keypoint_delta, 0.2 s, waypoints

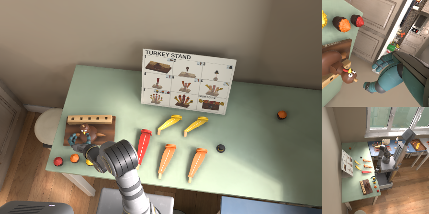R -367 1296 492, -11 44 89, -99 6 -15, 39, tips 13 15 104, 18 66 106, 3 68 105. Base. Camera 1474, -2 90 43, 100 2 0

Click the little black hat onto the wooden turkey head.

R500500500505500501496500499t500496500i500501500m500499500 B500500500
